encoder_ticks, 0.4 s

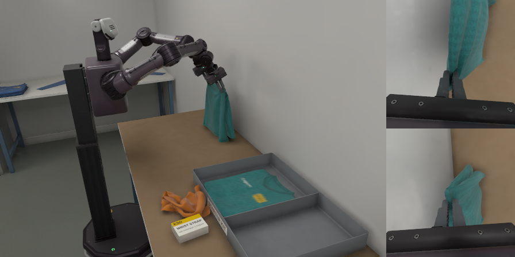R joints 120 18 -116 74 -67 10 56, 671 -110 1125, 43 0 -90, -90 -1 -43, 7. L joints 123 16 -121 75 -63 14 -120, 670 105 1125, 43 0 -90, -90 0 -43, 5. Torso joints 754. Base. Camera 12 -1690 1645, 26 88 -40, 95 -31 -5
3414,2254,732,2886,1281,2166,2687,7,3452,2227,667,2896,1326,2212,687,5,754,0,0,2048

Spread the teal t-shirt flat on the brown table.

3404,2293,727,2983,1294,2135,2740,6,3440,2264,674,2986,1328,2175,730,0,755,0,0,2048
